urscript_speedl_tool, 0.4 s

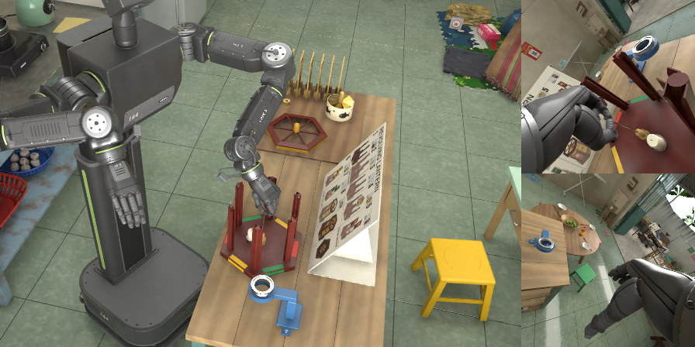R -239 902 870, 0 100 1, 53 1 -85, 81, tips 13 -10 103, 18 89 104, 3 90 105, -11 90 102, -24 88 86. L 76 1121 1072, 10 99 1, -72 6 69, 0, tips 15 -32 91, 16 -44 92, 5 -37 56, -8 -35 50, -18 -34 45. Base. Camera 2102, 4 67 74, 100 -6 0

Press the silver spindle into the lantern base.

speedl(in_tool([0.000, 0.000, 0.000, 0.00, 0.00, 0.00]), a=5) # right
rq_move(0) # right
set_thumb([0.000, 0.000, 0.000]) # right
set_index([0.000, 0.000, 0.000]) # right
set_middle([0.000, 0.000, 0.000]) # right
set_ring([0.000, 0.000, 0.000]) # right
set_little([0.000, 0.000, 0.000]) # right
speedl(in_tool([0.000, 0.001, -0.001, 0.00, 0.00, 0.00]), a=5) # left
rq_move(46) # left
set_thumb([-0.009, 0.101, 0.034]) # left
set_index([0.005, -0.108, 0.036]) # left
set_middle([-0.003, -0.097, 0.120]) # left
set_ring([0.000, 0.002, 0.011]) # left
set_little([0.001, 0.001, 0.007]) # left
set_base([0.000, 0.000, 0.000])
